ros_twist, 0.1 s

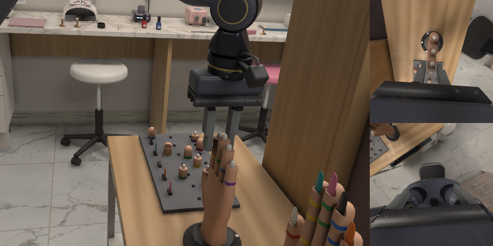R 287 -2 444, 0 0 -100, 0 -100 0, 110. L 526 289 186, 1 0 -100, -91 -41 0, 26. Camera 552 -333 493, -12 90 -41, 98 18 9

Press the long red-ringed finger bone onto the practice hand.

right_twist: {linear: {x: 0.000, y: 0.000, z: 0.000}, angular: {x: 0.00, y: 0.00, z: 0.00}}
right_gripper: {position: 0.110}
left_twist: {linear: {x: 0.002, y: 0.000, z: 0.130}, angular: {x: 0.00, y: 0.00, z: 0.00}}
left_gripper: {position: 0.032}
